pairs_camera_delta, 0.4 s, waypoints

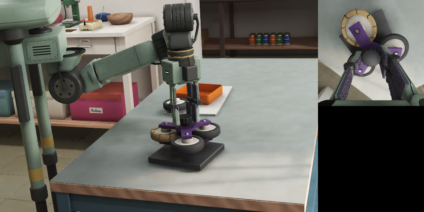R 64 24 1331, 7 95 30, 86 -21 47, 37. Base. Camera 543, -7 -95 -30

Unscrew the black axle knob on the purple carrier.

position x=-1 y=-2 z=+0 rotation rx=-3.8 ry=-48.4 rz=-15.4 grip=-11
